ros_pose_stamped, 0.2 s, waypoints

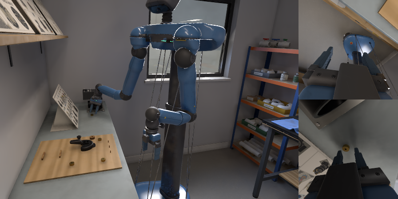R 274 -634 898, 32 5 -95, -78 58 -23, 39. L 300 234 954, 0 0 -100, 0 -100 0, 94. Base. Camera 880 945 1541, -59 -75 -30, -80 60 4
right_pose: {position: {x: 0.2735, y: -0.6341, z: 0.8985}, orientation: {x: -0.453, y: 0.876, z: -0.052, w: 0.157}}
right_gripper: {position: 0.0390}
left_pose: {position: {x: 0.2995, y: 0.2338, z: 0.9541}, orientation: {x: -1.000, y: -0.002, z: -0.001, w: 0.001}}
left_gripper: {position: 0.0940}
base: {forward: 0.0000, left: 0.0000, turn_left: 0.000}

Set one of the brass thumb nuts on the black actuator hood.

right_pose: {position: {x: 0.2768, y: -0.6367, z: 0.8981}, orientation: {x: -0.561, y: 0.818, z: -0.047, w: 0.116}}
left_pose: {position: {x: 0.2995, y: 0.2339, z: 0.9541}, orientation: {x: -1.000, y: -0.002, z: -0.001, w: 0.001}}
